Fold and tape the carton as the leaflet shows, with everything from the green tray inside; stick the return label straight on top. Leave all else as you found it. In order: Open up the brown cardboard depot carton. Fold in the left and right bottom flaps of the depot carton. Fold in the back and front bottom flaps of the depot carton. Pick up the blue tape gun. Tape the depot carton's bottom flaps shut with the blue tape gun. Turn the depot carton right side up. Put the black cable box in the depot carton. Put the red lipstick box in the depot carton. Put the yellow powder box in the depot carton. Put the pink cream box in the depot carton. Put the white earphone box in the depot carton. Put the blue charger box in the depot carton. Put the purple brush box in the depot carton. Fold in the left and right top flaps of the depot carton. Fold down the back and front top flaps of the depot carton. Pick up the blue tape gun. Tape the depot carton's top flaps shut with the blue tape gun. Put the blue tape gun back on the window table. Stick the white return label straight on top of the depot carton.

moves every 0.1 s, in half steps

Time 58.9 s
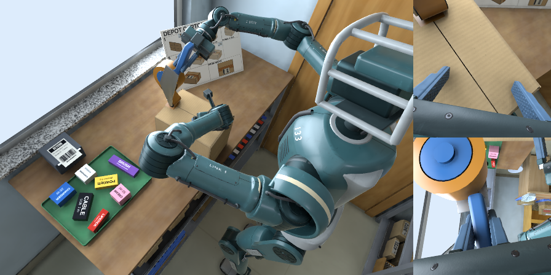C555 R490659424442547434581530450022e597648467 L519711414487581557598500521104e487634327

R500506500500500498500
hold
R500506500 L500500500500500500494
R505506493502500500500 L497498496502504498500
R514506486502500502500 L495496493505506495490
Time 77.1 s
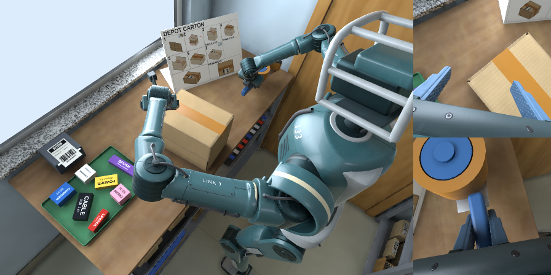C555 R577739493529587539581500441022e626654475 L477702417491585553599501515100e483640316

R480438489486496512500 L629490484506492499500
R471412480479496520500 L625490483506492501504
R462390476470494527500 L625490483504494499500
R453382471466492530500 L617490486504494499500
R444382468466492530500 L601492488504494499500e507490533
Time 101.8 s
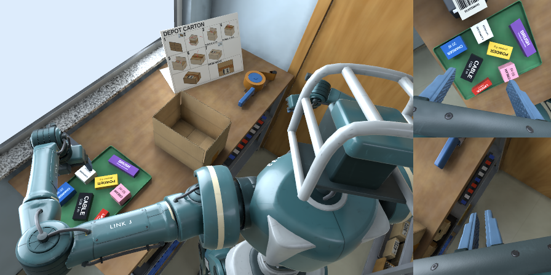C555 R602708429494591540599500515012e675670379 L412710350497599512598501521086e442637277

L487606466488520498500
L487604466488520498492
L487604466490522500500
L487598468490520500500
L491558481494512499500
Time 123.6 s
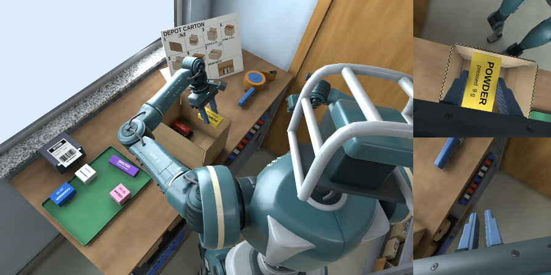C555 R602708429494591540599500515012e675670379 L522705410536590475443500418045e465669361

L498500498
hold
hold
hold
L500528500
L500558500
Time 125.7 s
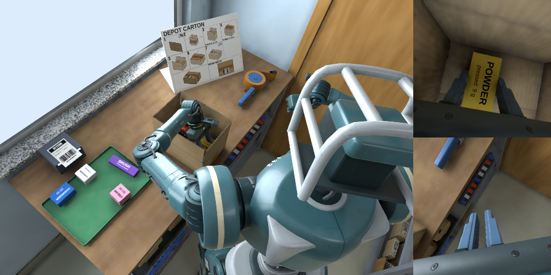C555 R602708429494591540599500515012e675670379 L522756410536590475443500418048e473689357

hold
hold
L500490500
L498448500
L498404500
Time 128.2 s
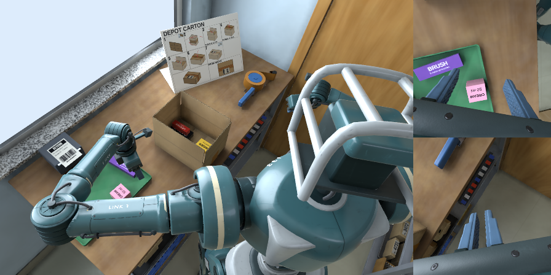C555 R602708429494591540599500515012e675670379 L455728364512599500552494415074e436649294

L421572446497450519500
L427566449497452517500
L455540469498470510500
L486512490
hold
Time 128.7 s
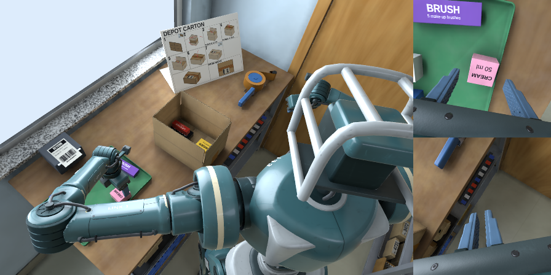C555 R602707429494591540599500515012e675670379 L440741353500600500577500436074e437646291

hold
hold
hold
L502534500
L502568500
L502568500
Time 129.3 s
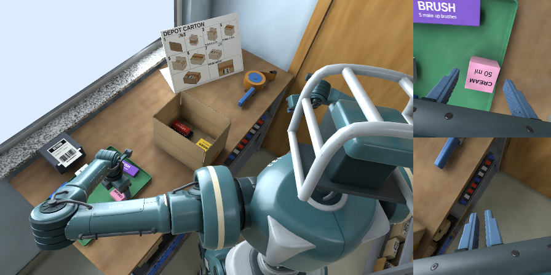C555 R602708429494591540599500515012e675670379 L441749353500600499577499436074e436650293

L500548500502500500472
L500526498
hold
hold
hold
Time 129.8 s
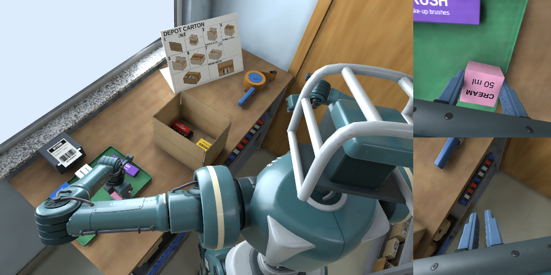C555 R602708429494591540599500515012e675670379 L441755353500600500577500436054e436653295

hold
L500492500
L500452502500500500492
L505408505
L523396515
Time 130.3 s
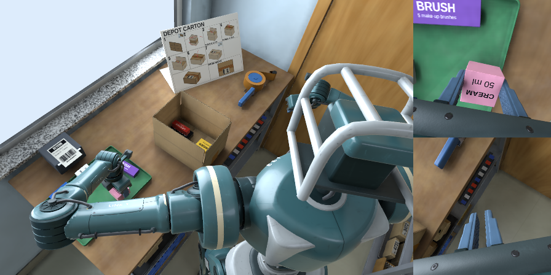C555 R602708429494591540599500515012e675670379 L441745354500600501577500436054e437648292

L545404527498498500500
L566412544498496500500
L581416554
L588418559500496500500
L588420559500496500500e493544570
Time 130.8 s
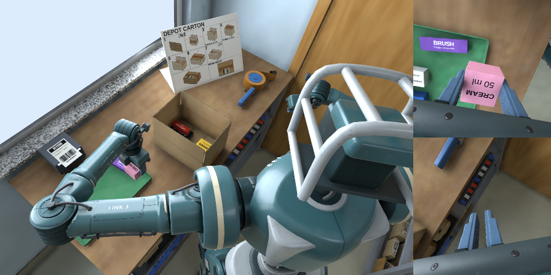C555 R602708429494591540599500515012e675670379 L460720366500600500578500438054e436651297

L588422559500496500500e499540585
L590428561500496500500
L595446562
L597464564500496500500
L600482567
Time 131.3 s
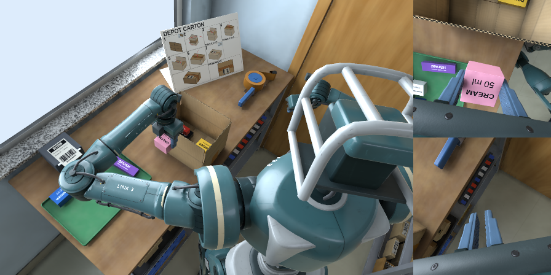C555 R602708429494591540599500515012e675670379 L486703383500600500581500441054e440662326

L602496567500498500500
L604500569500498500500e557502608
L597500564502496500500e557482594
L560498537e537484555
L520500511
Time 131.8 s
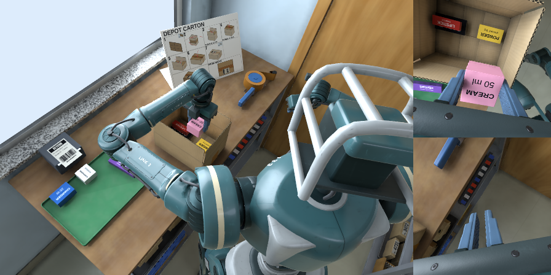C555 R603708429494591540599500515012e675670379 L510702400499600500582501443054e455663353

hold
hold
hold
hold
L500528500
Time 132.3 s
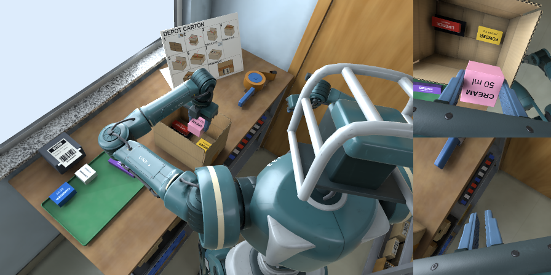C555 R602708429494591540599500515012e675670379 L510702400500600500582500443054e454663353

L500558500
L500578500
L500590500
L500596500
L500596500
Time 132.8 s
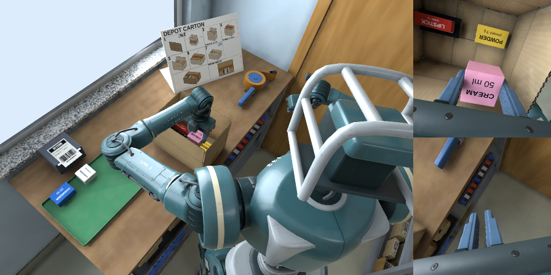C555 R602708429494591540599500515012e675670379 L510724400500600500582500443054e455672350

L500596500
L502592500
L502582500
L500570500
L500552500
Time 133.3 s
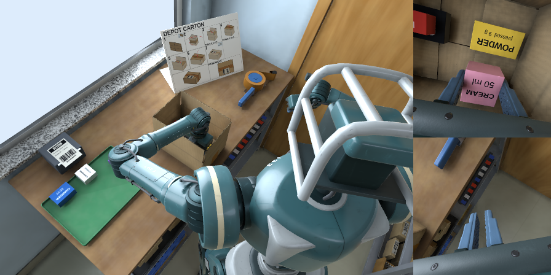C555 R602708429494591540599500515012e675670379 L510747400500600500582500443054e458682348

L500536500500500500511
L500518500
hold
L500500500
L500492500
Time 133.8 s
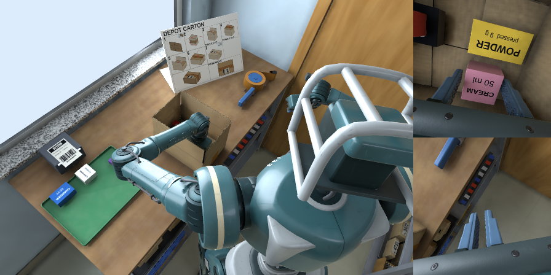C555 R602708429494591540599500515012e675670379 L510754400500600500582500443065e459684348

L500448500
L500400500
L500378500
L498378500
L500378500
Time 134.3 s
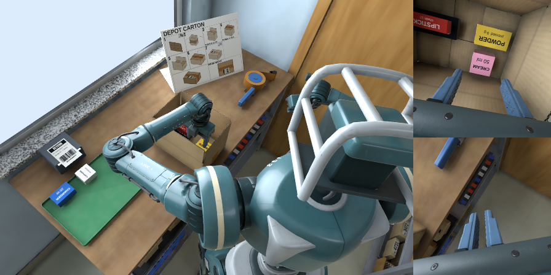C555 R602708429494591540599500515012e675670379 L510725400500600501582500443065e455674349

L494382499498498500503
L468406491498490500500
L437440484500480500505
L403472477500472500500
L380492472498464500504e446474413
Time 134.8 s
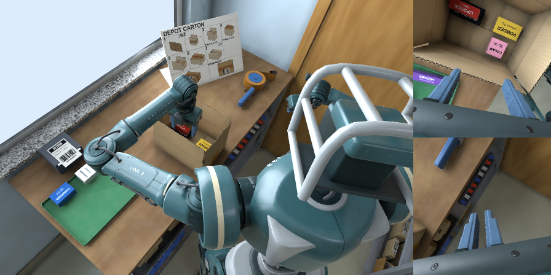C555 R602708429494591540599500515012e675670379 L494707396500600500591500458074e447664342

L376502469498462500500
L376506469500460500500
L378514470500460500500
L380520472500458500503
L386532471500456500500
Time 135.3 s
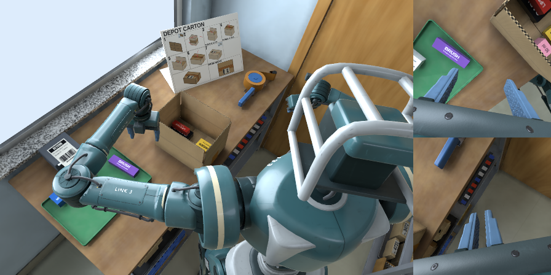C555 R602708429494591540599500515012e675670379 L463710388500600500600500493078e437659318

L390540473500454500500
L392548472500452500500
L395556474500450502500
L397560476498450502500
L397560476500450500500
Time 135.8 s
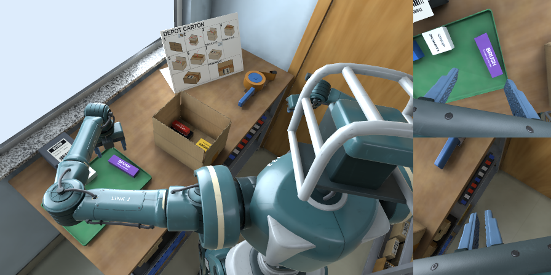C555 R602708429494591540599500515012e675670379 L430725380501600500590500543078e436657307

L397558476500450500500
L397558474500448502500
L399560475500450502500
L406556478500454500500
L441534487500472500500
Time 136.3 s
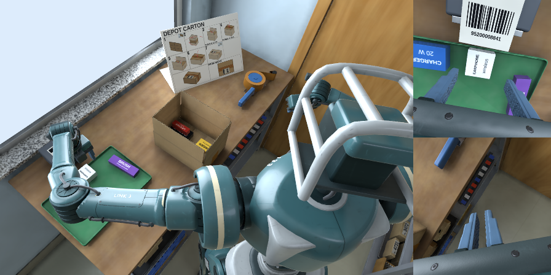C555 R602708429494591540599500515012e675670379 L403741372501600500562500579078e437662310

L483512497
L500500502500500502500
hold
hold
hold
L502528500
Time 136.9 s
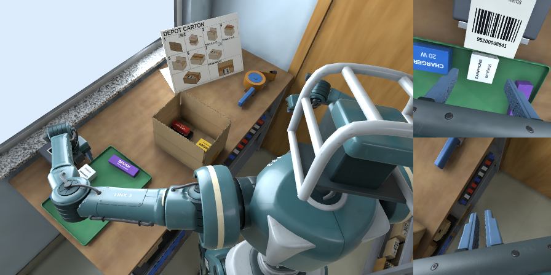C555 R602708429494591540599500515012e675670379 L402741372500600500561500580078e437662311

L502554500
L502562500e505518521
L502552500
L502542500
L500534498500500500470
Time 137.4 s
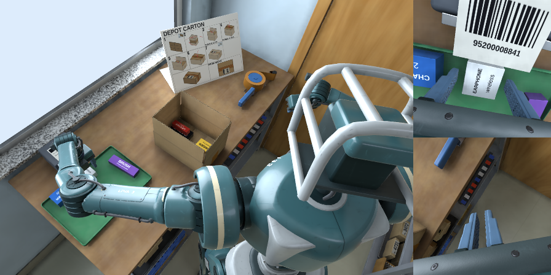C555 R602708429494591540599500515012e675670379 L402755372500600500561500579078e439668315

L500518500
L500504500
hold
L500500500
hold
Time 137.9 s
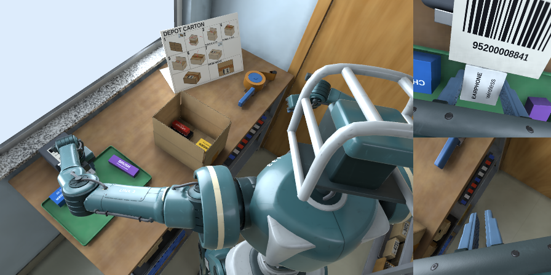C555 R602707429494591540599500515012e675670379 L402758372500600500561500579056e439669316

L500492500
L500454500
L503414504500502500500
L522402513500512500500
L546410523500526500500
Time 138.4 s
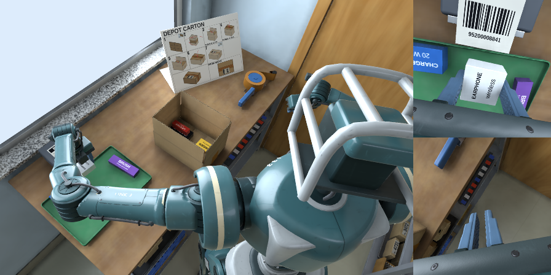C555 R602707429494591540599500515012e675670379 L406740374500600500566500575055e437662311

L570420536500542500500
L588428545500552500500
L595432550500556498500
L597434552500558498500
L597434552500558500500
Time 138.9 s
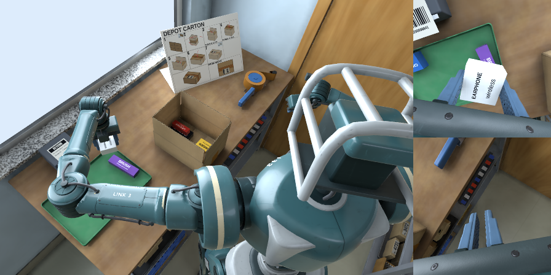C555 R602708429494591540599500515012e675670379 L431720387500600500594500533055e437658312

L597434550500556500500
L597436550500554500500
L597444552500554500500
L599460551498552498500
L603476553498548498500
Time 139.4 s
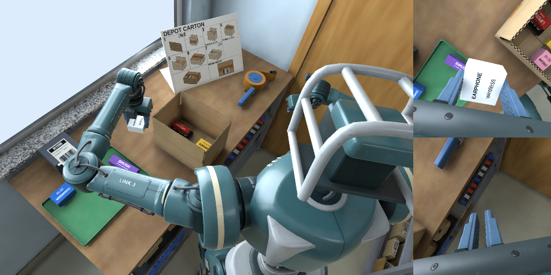C555 R602707429494591540599500515012e675670379 L458706401500600500598500481055e440660327

L604488555500546500500e530502574
L606496554502544500500
L606498554500542500500
L597500552500540500500
L560500531502526500500
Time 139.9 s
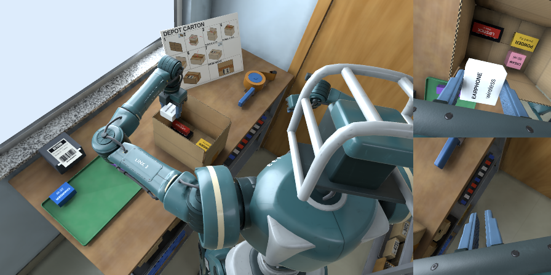C555 R602708429494591540599500515012e675670379 L486705416499600500583500444055e451661349

L520500509
hold
hold
L498528498
L497558496
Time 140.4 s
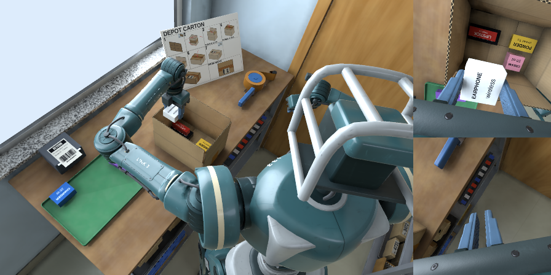C555 R602708429494591540599500515012e675670379 L486709416500600500582500443055e452662350

L497580496
L498592498
L500598500
L502596502
L500598500
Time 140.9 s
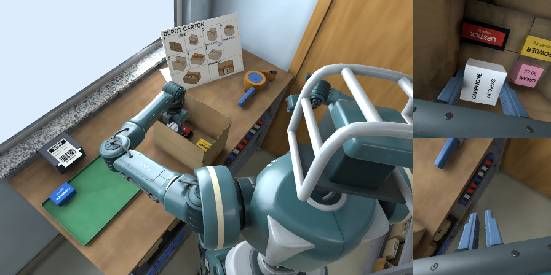C555 R602708429494591540599500515012e675670379 L486735416500600500582500443055e454672349

L500594500500500498500
L502584500
L500570500
L500552500
L500536500500500502511
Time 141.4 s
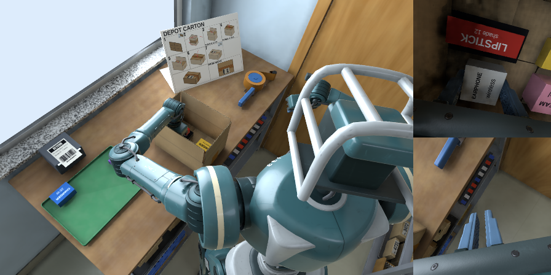C555 R602708429494591540599500515012e675670379 L486755416500600500582500443056e458680349

L500520498
L500506500
hold
L500490500
L500448500
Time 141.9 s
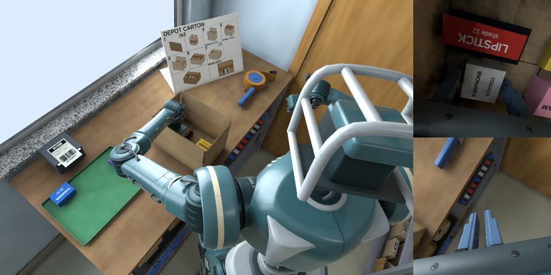C555 R602708429494591540599500515012e675670379 L486755416500600499582500443066e459681349

L500402500
L500380500
L498380500
L498382500
L498384498500500498503
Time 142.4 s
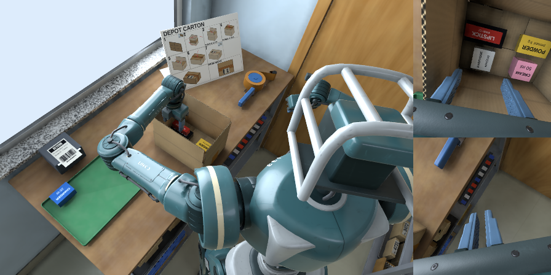C555 R602708429494591540599500515012e675670379 L486722416500600500582500443066e453670349

L486396490500496500500
L468416479498490500513
L435452460498478500500
L408486441500468500512
L396504431500464500500
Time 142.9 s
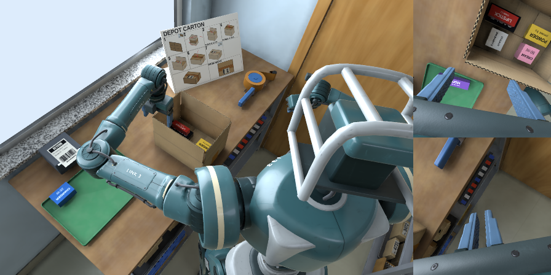C555 R602708429494591540599500515012e675670379 L469707405500600500592500460090e445662338

L396508431500464500507
L396514433498462500500
L399520435498460498500
L401530436500458500500
L404536440500456500500
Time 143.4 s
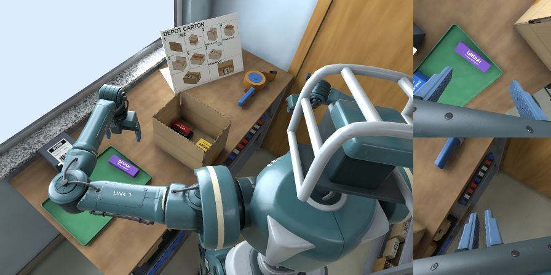C555 R602707429494591540599500515012e675670379 L441713386500600500600500498096e437658314

L408542441500454500500
L410546441500454500503
L410548439498454500500
L410548441500454500500
L410548443500454502500
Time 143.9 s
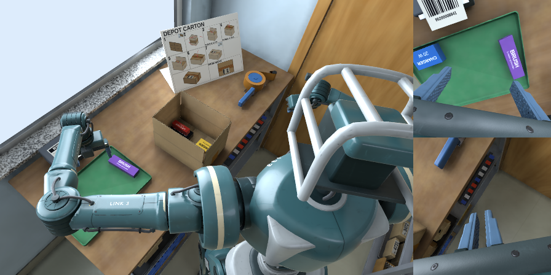C555 R602708429494591540599500515012e675670379 L416726370500600500591500542099e436654301

L410548441500454502500
L408548441500454500500
L408548441500454500500
L410548443500454500500
L417544446498458500500
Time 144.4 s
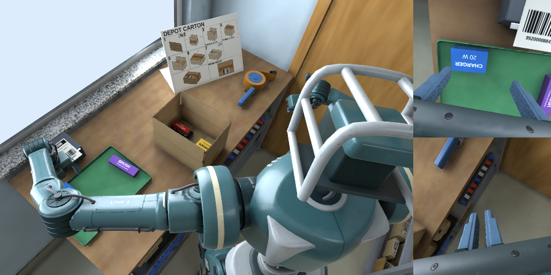C555 R602707429494591540599500515012e675670379 L390739353501600500564499577099e436656300

L450528467498476502500
L484508490500492502500
hold
hold
hold
hold
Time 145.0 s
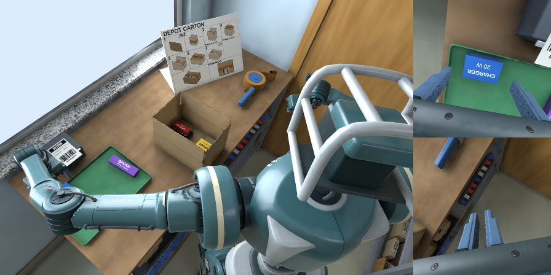C555 R602708429494591540599500515012e675670379 L386741350500600500558500582099e436658302

L502528500
L502554500e503518522
L502558500
L500548500
L502542498
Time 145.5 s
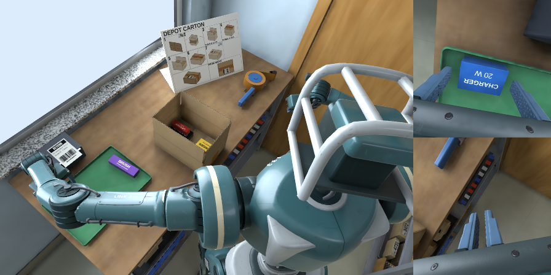C555 R602708429494591540599500515012e675670379 L386753350500600500558500582099e437663307

L502532500500500500469
L500518500
hold
hold
hold
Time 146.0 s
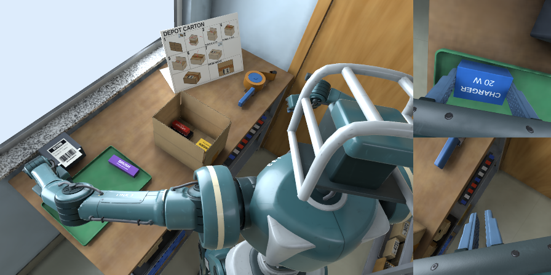C555 R602708429494591540599500515012e675670379 L387757350500600500558500582076e438666309

hold
L500492500
L500454500500500500492
L503416504500502500500
L520408513500510500500
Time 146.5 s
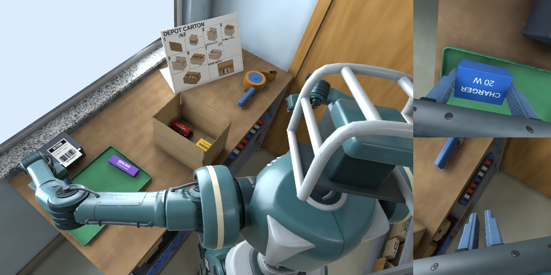C555 R602708429494591540599500515012e675670379 L387748350500600500558500581075e436660305

L540418526500520500500
L563434543500532500500
L583444554500542498500
L592448561500546498500
L594450560500546500500
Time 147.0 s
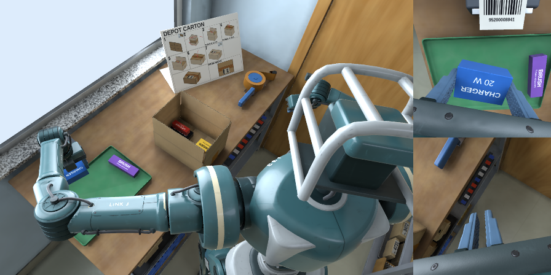C555 R602708429494591540599500515012e675670379 L405729363500600500581500558075e436652298

L594450560500546500500
L592450561500546498500
L595450562500546498500
L595450562500546498500
L592450561500546500500
